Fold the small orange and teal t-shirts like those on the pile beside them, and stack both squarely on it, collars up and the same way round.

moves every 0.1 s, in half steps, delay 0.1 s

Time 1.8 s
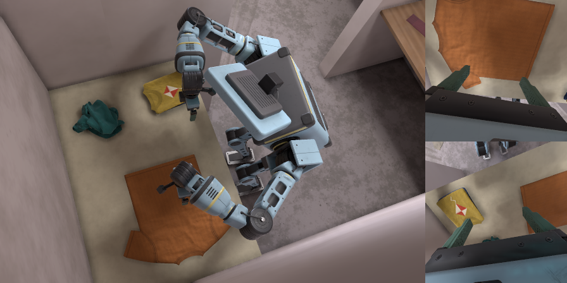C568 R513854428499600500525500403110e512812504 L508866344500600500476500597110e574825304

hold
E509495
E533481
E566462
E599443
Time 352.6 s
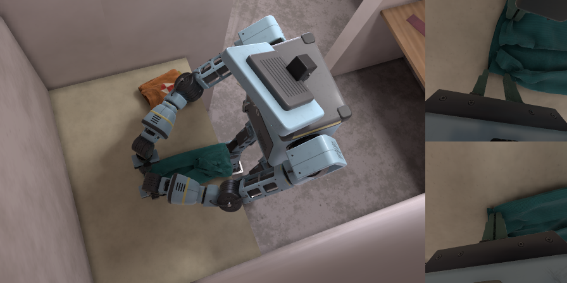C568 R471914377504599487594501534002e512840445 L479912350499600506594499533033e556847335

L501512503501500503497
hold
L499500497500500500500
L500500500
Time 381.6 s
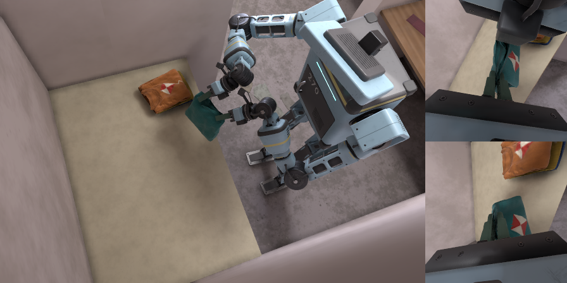C568 R524848435430569483554567551007e568836517 L542848416421561504554566551006e624854359

Re533566467
Re535562463
R498500499e537560460
Re540556455
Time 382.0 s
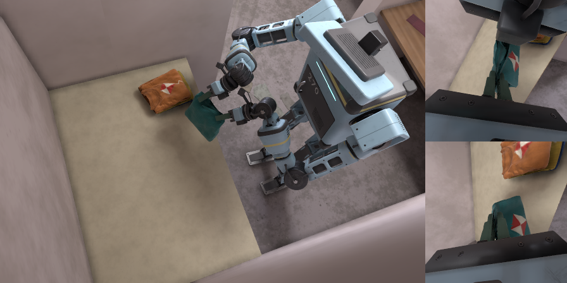C568 R524848435431570483554567551007e573847512 L542848416421561504554566551006e624854359

Re543554452
Re545550448
Re547546445
Re548538441
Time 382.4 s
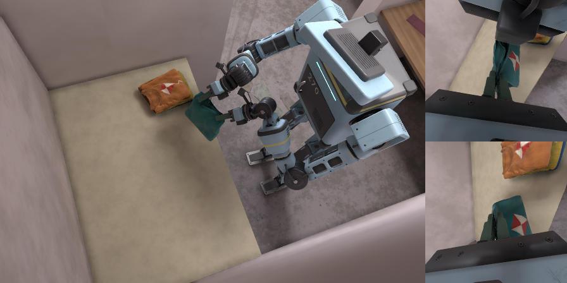C568 R524848435431570483555566551007e585861498 L542848416421561504554566551006e624854359

Re550534437
Re546526444
hold
hold
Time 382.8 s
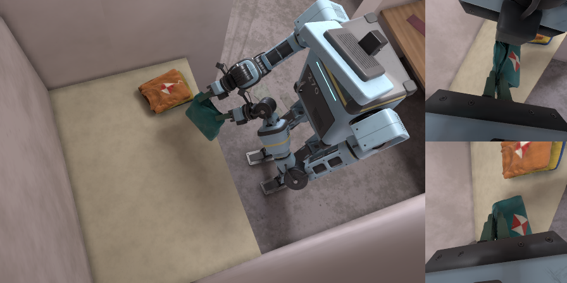C568 R524848435431570483555566551007e594866487 L542848416421561504554566551006e624853359

hold
hold
hold
R500500500
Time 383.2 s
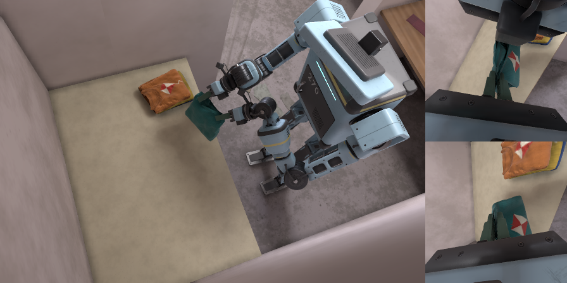C568 R524848435431570483554566551007e594866487 L542848416421561504554566551006e624854359

hold
hold
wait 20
B501498497
B503492491
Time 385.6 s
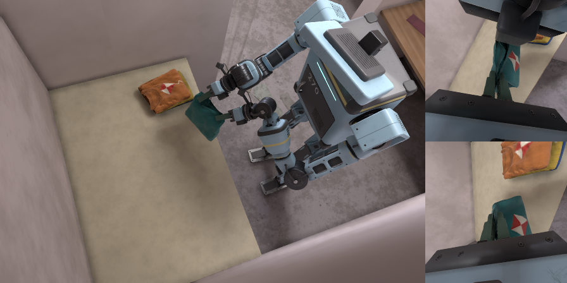C568 R524848436430570483555566551007e594866487 L542848416421561504554566551006e624854359

B505485482
B507478474
B509472468
B511468464
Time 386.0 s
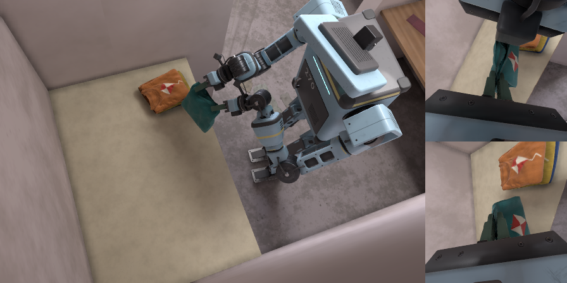C568 R518848454429570489558566547007e591866500 L535848433421561510558566547006e612854370

B511467462
B511467462
B510468463
L503498499 B509471466
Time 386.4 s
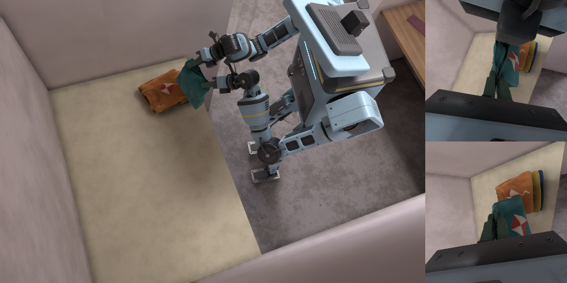C568 R512848479429570496563566541007e590866516 L526848457423561518562566541006e599854384

B508476471
B506482479
R501498496502500501500 B504489487
R501498496 B502496494
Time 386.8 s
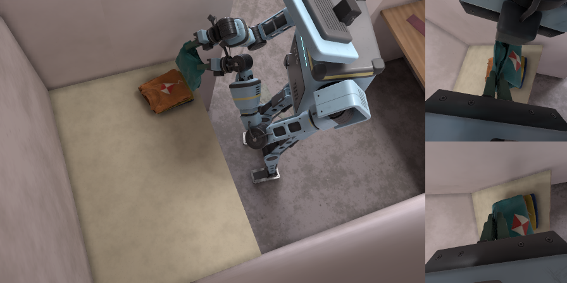C568 R509848501428570502566566536007e590866533 L522848478425561524566566536006e586854401

hold
hold
hold
hold
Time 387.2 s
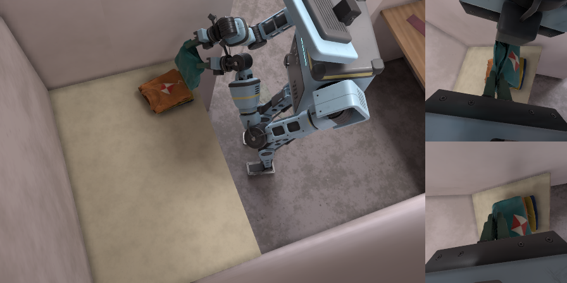C568 R509848500428570502566566536007e590866533 L522848477425561525566566536006e586854401

hold
hold
hold
hold
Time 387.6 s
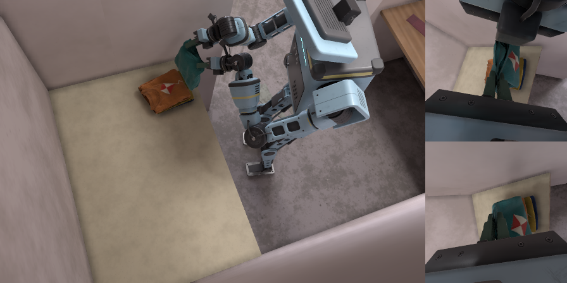C568 R509848501428570502566566536007e590866533 L522848477425561525566566536006e586854401

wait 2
R499516496501500498500 L499516497501500498500
R500532494501500496500 L500530494501500496500
R498536493504500495500 L499536491502500494500
R494530492504500495500 L494530492504500495500
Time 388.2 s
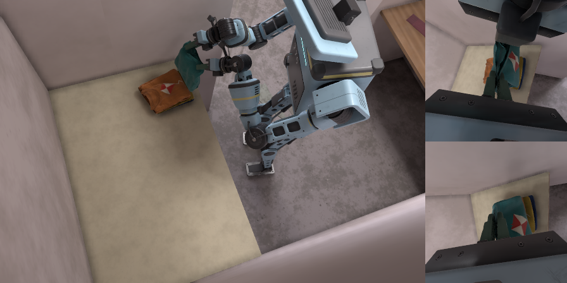C568 R509853500430571502567565536007e591867533 L522853477426562525567565536006e588856399

R493528491502502494500 L493528491504500495500
R493526491502502494500 L493526491502500494500
R489520490502500494500 L489520490502500494500
R483516488502498494500 L483516488502500494500
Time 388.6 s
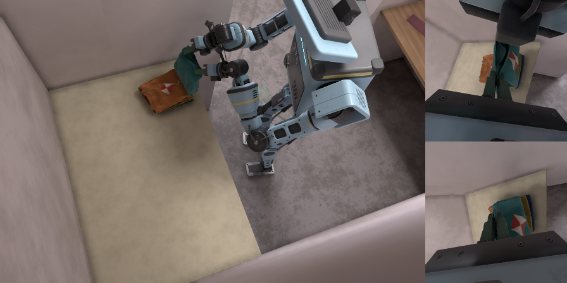C568 R508859498433574504570561537007e591867532 L520859475428565526569562538006e590857397

R479514488502498494500 L479514488502500494500
R474514489502500494500 L474514489503500492500
R472514488502500494500 L472512488503500492500
R473514486502498494500 L473512486502500494500
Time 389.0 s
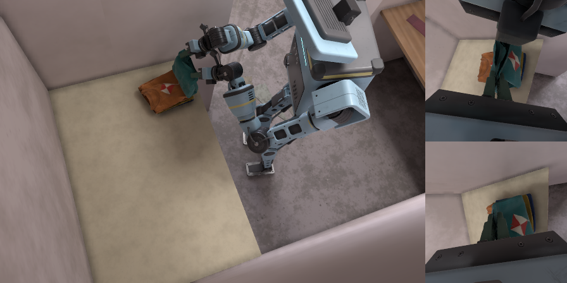C568 R502862495436576505572558538007e588864529 L515862472431568527572557539006e589856397

R475516487503498492500 L475516487501498492500
R475518487501498490500 L475518487501498490500
R474520489502498488500 L477520488501498490500
R476520490502498488500 L477522488502498488500
